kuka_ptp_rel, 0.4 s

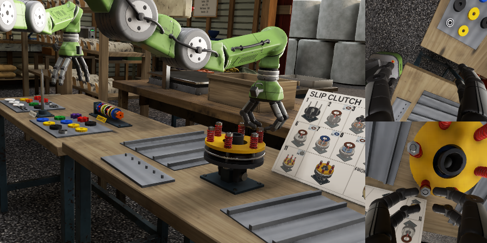R joints 20 38 18 44 136 125 29, 622 -389 977, 0 0 -100, 4 100 0, 24, tips 18 -20 131, 18 20 131, -18 19 131, -18 -19 131. L joints 22 37 40 24 136 125 -61, 622 415 1036, 1 0 -100, 100 9 1, 126, tips 19 74 147, 18 -74 147, -18 -74 146, -18 74 147. Torso joints 819. Base. Camera -482 -799 1250, 83 52 -22, 54 -84 6

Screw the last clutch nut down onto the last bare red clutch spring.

R: PTP_REL {A1 -1.07, A2 -4.80, A3 7.34, A4 -2.52, A5 -0.16, A6 0.35, A7 -46.95}
R: GRIP(24.1)
